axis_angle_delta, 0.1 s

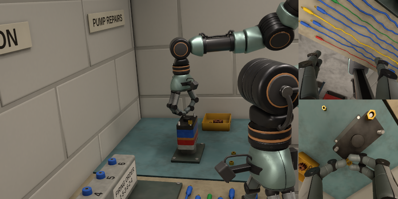R 480 -486 130, 0 0 -100, 92 38 0, 2, tips 0 -12 129, 12 8 130, -12 8 130. L 545 237 163, 0 0 -100, 0 -100 0, 126, tips 0 75 145, 12 -74 147, -12 -74 147. Base. Camera 789 687 521, -15 -95 -26, -98 18 -8

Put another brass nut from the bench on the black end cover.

right position: 0.0 0.0 -0.3; gripper: 0.0; thumb: 0.0 0.2 -0.1; index: 0.0 -0.2 -0.1; middle: 0.0 -0.3 -0.1
left position: 0.0 0.0 0.0
base: 0.0 0.0 0.0
